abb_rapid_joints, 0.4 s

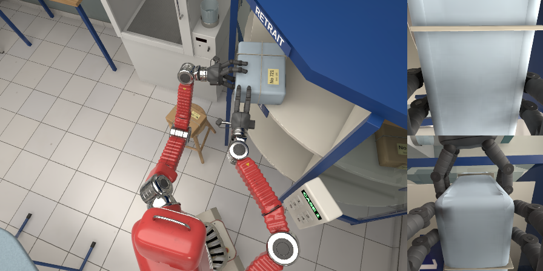R joints 113 -14 -86 79 22 -36 85, 487 401 1325, 53 85 0, 0 0 100, 83, tips 18 -51 147, 18 49 147, -18 49 147, -18 -50 146. L joints 45 44 32 99 -92 79 -26, 538 486 1325, 85 -53 8, -9 1 100, 84, tips 18 48 147, 18 -51 146, -18 -50 146, -18 49 146. Torso joints 421. Camera 169 -59 2206, 12 39 -91, 91 -41 -6
T_ROB_R: MoveAbsJ [112.5,-14.2,-85.6,78.6,22.3,-36.1,84.6], vmax, fine, tool0;
T_ROB_R: g_MoveTo 83.4;
T_ROB_R: Set_thumb [18.3,-50.6,146.7];
T_ROB_R: Set_index [18.4,48.7,146.6];
T_ROB_R: Set_middle [-18.4,49.0,146.5];
T_ROB_R: Set_ring [-18.4,-50.4,146.4];
T_ROB_L: MoveAbsJ [45.3,43.7,32.0,99.0,-91.7,78.7,-25.7], vmax, fine, tool0;
T_ROB_L: g_MoveTo 83.9;
T_ROB_L: Set_thumb [18.3,48.5,146.6];
T_ROB_L: Set_index [18.4,-51.4,146.2];
T_ROB_L: Set_middle [-18.4,-50.3,146.1];
T_ROB_L: Set_ring [-18.4,49.3,146.4];
Set_torso [420.8];

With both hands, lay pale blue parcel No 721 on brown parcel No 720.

T_ROB_R: MoveAbsJ [113.8,-14.2,-85.1,78.0,24.1,-36.0,83.8], vmax, fine, tool0;
T_ROB_R: g_MoveTo 68.4;
T_ROB_R: Set_thumb [18.3,-21.5,142.7];
T_ROB_R: Set_index [18.4,5.4,136.8];
T_ROB_R: Set_middle [-18.4,5.4,137.2];
T_ROB_R: Set_ring [-18.4,-6.8,137.6];
T_ROB_L: MoveAbsJ [47.0,44.8,30.7,98.5,-91.6,78.5,-24.4], vmax, fine, tool0;
T_ROB_L: g_MoveTo 68.7;
T_ROB_L: Set_thumb [18.4,22.2,143.5];
T_ROB_L: Set_index [18.4,-5.5,137.2];
T_ROB_L: Set_middle [-18.4,-5.5,137.1];
T_ROB_L: Set_ring [-18.4,6.5,137.5];
